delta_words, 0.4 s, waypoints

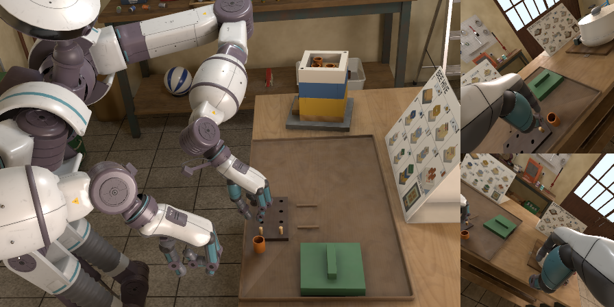R -148 773 731, -1 100 -1, 100 1 -9, 21, tips 21 29 153, 23 86 155, 9 55 93. L -35 939 1061, 9 100 -5, -93 10 36, 0, tips 22 -44 153, 24 -72 155, 9 -54 93. Base. Camera 1054, -6 57 82, 99 10 0

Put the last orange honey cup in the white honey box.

R away 1 tipaway 0 close 1t500500500i500500500m500500500 L left 4 down 22 near 11 cw 1t500500500i500500500m500500500 B500500500
